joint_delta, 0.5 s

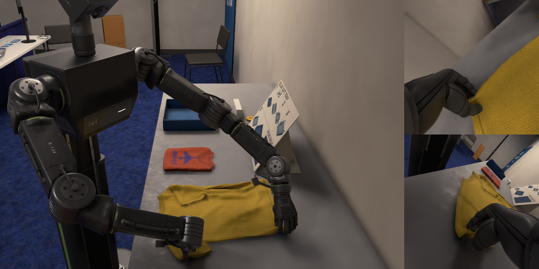R joints 59 22 -88 63 108 -69 -97, 466 -55 14, 0 0 -100, -60 80 0, 21, tips 13 21 105, 17 54 106, 4 55 105, -11 54 102, -23 58 92. L joints 57 23 -69 36 98 -42 -54, 647 201 14, 0 0 -100, -68 73 0, 21, tips 12 -19 105, 18 -52 106, 4 -54 105, -10 -54 102, -23 -57 92. Torso joints 798. Base. Camera 939 -651 808, -51 73 -46, 82 58 1

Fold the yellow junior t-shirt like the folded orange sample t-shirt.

R498496499490499500495482t500509500i500489500m500491500r500490500l500490500 L500488506478506499483479t501490499i500512499m500510500r500511500l500510500 B500500500
